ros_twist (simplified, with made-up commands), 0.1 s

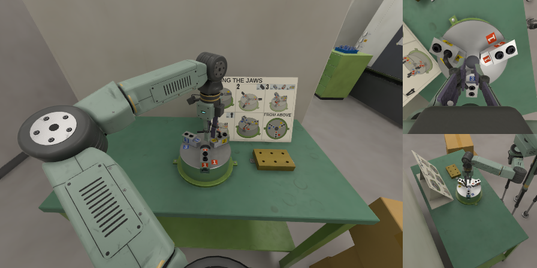R 684 97 163, 0 -1 -100, -95 30 0, 17. Base. Camera 239 20 528, 76 18 -63, 23 -97 0

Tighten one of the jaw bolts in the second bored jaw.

twist: {linear: {x: 0.054, y: 0.031, z: -0.005}, angular: {x: 0.01, y: 0.00, z: 0.43}}
gripper: {position: 0.017}
cmd_vel: {linear: {x: 0.000, y: 0.000}, angular: {z: 0.00}}
